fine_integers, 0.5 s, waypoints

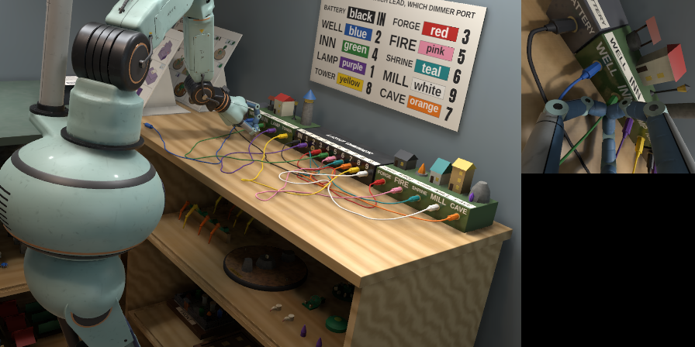R 582 349 31, 86 6 -50, 32 -84 44, 2, tips 0 -10 133, 4 3 131, -9 6 133. Base. Camera -437 -1157 539, 54 77 -34, 84 -54 11
58180,34913,3085,24252,7555,14272,170,0,-1031,13258,423,271,13056,-926,635,13254,0,0,0

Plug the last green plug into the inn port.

59416,34994,3137,24228,7515,14319,0,0,-629,13046,218,171,12946,-326,235,12941,-3,0,0
